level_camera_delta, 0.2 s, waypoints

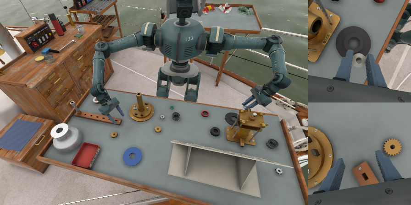R -255 761 561, 41 87 -28, -58 0 -82, 59. L 496 727 594, -49 87 -1, -3 0 100, 25. Base. Camera 1724, -4 75 66, 100 5 0

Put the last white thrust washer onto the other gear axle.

R481510458500512501501 L454494522501493501492 B500500500
